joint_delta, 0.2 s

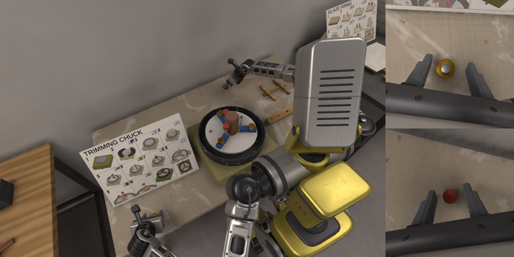R joints 89 15 -109 41 -71 41 -8, 712 -116 34, 51 30 -81, 51 -86 0, 46. L joints 114 146 -102 113 -81 74 -49, 183 542 43, 57 -15 -81, -26 -97 0, 58. Torso joints 239. Base. Camera -109 385 895, 57 -16 -80, -42 -90 -12

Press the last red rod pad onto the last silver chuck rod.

R485494501490498490494500 B500500500
